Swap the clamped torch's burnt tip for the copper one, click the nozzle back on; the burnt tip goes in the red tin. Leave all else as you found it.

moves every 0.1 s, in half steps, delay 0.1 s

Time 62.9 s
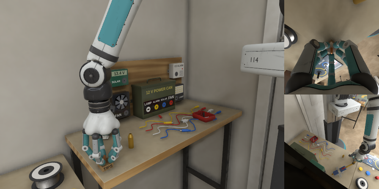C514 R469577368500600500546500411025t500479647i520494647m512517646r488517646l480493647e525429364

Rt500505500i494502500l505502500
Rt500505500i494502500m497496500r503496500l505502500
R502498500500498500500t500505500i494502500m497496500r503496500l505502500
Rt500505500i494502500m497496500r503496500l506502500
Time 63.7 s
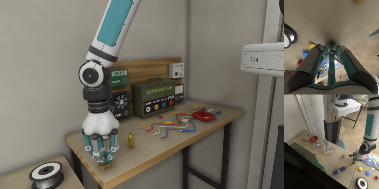C514 R469577368500600500546500411006t500490648i510498651m507509648r493509648l490497648e525429364

Rt500507496i487503492m495493495r505493495l509503493
Rt500510493i480505487m490486488r510486489l517506485
R502496502t500514490i475507482m487482483r513482484l522508480
R502490502t500513491i476507483m488483485r513483486l521508483
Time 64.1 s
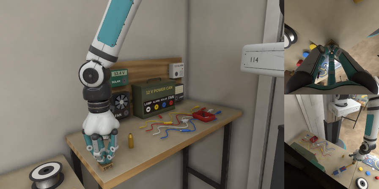C514 R469577368500600500546500411003t500492647i508498650m506508648r494508647l491497648e525429364

R502484500i477507484m488484486r512484487l520508485
R502478500
R502466502500496500500m488484487
R500452504500490500500
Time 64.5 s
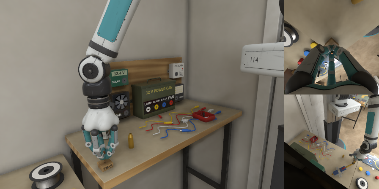C514 R469573368500600500546500411002t500492646i508498650m506508647r494508647l491497647e527427364

R499436506500482500500
R497424512500474500500t500512493l520509485
R492412523500466500500
R487408533500462500500
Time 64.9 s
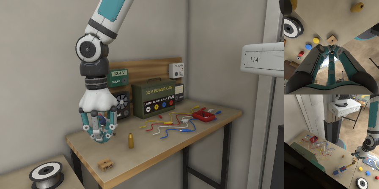C514 R468556370500600501563501422003t500492647i508498650m506508647r494508647l492497647e534416364

R482414542500462500500
R478422546500464498500
R478434550500468498500
R478444548500470500500l519510485
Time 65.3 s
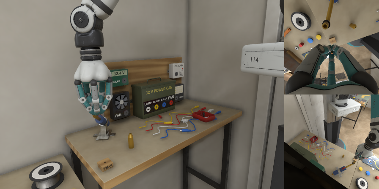C514 R463539380500600500581500442002t500492647i508498650m506508647r494508647l491497647e540411368

R482450544500474500500
R483456538500478500500
R487464533500484500500
R488472527500490500500
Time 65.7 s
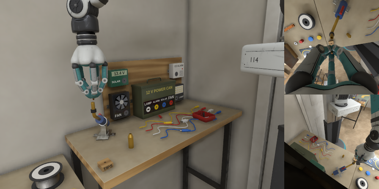C514 R459530388500600500590500456002t500492647i508498650m506508647r494508647l491497647e541410371

R490486525500494500500
R492502521
R497514512500498500500
R500520504
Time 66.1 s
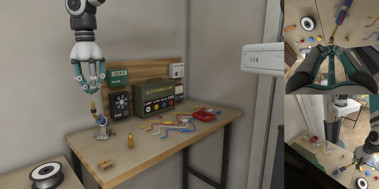C514 R457529393500600500591500459003t500492647i508498650m506508647r494508647l491497647e541411373

R502516502
R502510500t500511494l520510485
R502504500
hold
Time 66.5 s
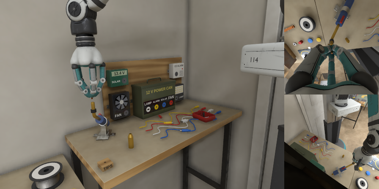C514 R456532393500600500592500460003t500492647i508498650m506508647r494508647l491497647e539413373

hold
R502500502
R502502502
R502506502
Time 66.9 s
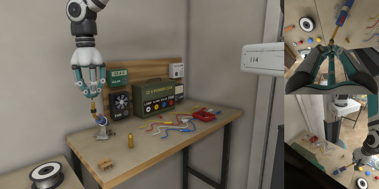C514 R456533393500600500592500460003t500492647i508498650m506508647r494508647l491497647e539413374

R502506500
R502506500
R502506500m487485486l520511484
R502506500
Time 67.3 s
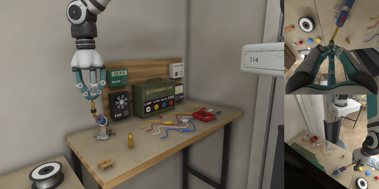C514 R456535393500600500592500460003t500492647i508498650m506508647r494508647l491497647e538414374

R502506500
hold
R504502500t499510494i477506485m487484487r513484487l520509485
hold
hold
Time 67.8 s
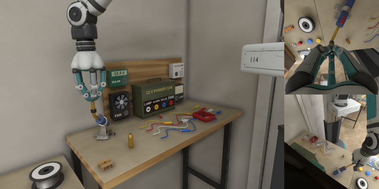C514 R456536393500600500592500460003t500492647i508499650m506508647r494508647l491498647e538414374

R502502502500516500500t499512493i474506483m486483485r514483486l522509483
R502502502500536500500t499512493i473506482m485482484r514482485l523509482
R504502502500564500500t499512493
R502502500500592500500t499512492
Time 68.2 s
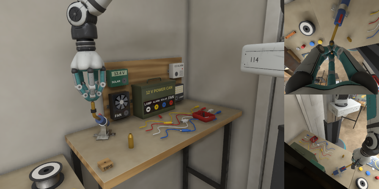C514 R456536393500600500582500443003t500492647i509499650m506508647r494508647l491498647e538414374

R502502500500604500500
R502502500500606502500
R502502500500606502500
R502502500500606500500
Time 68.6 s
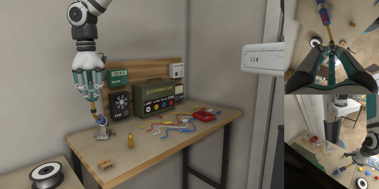C514 R456536393500600501520501402003t500492646i509499650m506508647r494508647l491498647e538414374

R502502500498606500500t499512493
R502502500500606502500
R500502500500606502500
R500502500500606500500
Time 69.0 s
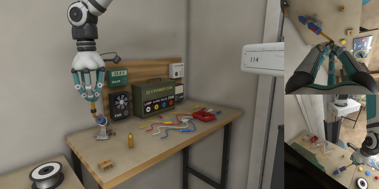C514 R457536393500600501444500417003t500492646i509499650m506508647r495508647l492498647e538414374

R500502502500606500500
R500502502500606502500
R500502502500606502500
R500502502500606502500
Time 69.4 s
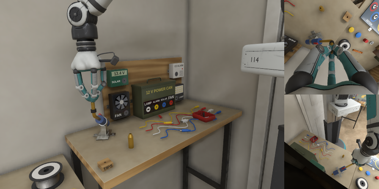C514 R457536393500600501402500481002t500491647i509498650m506508647r495508647l492498647e538414374

R500502502500606502500
R500500502500606502500
R500500502500606500500
R500502502500606500500t499512493i472506481
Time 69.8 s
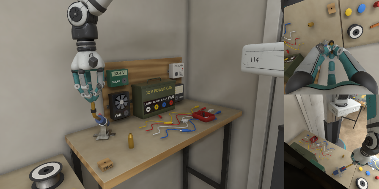C514 R457536393500600501418500557002t500491647i509498650m506508647r495508647l491498647e538414374

R500500502500608502500
R500500502500608502500
R500500504500606502500
R500500504500606500500
